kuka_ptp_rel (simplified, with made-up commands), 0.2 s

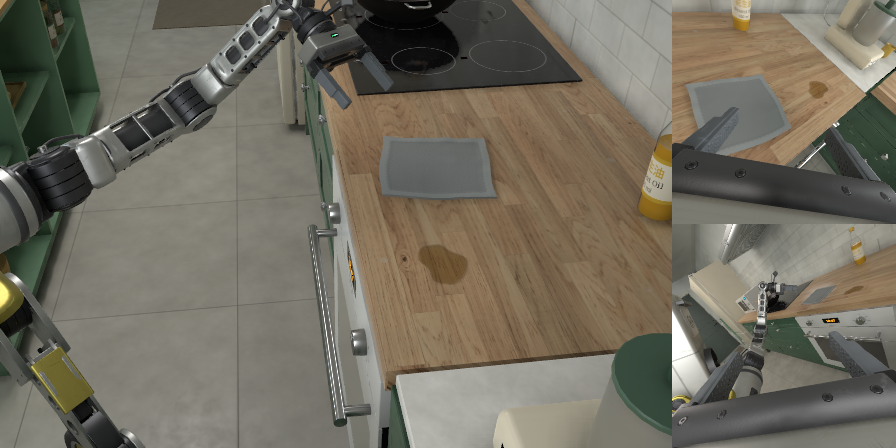R joints 88 54 -45 105 -31 61 -12, 351 -88 1153, -9 99 -12, 93 4 -35, 110. L joints 113 94 -62 69 -82 87 -20, 374 641 1064, 83 -8 -55, -2 -99 11, 110. Torso joints 220. Camera 1020 -247 1616, -50 62 -61, 78 62 -1

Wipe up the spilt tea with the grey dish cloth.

L: PTP_REL {A1 -1.90, A2 -8.22, A3 -0.17, A4 -8.79, A5 -12.72, A6 -0.69, A7 10.34}
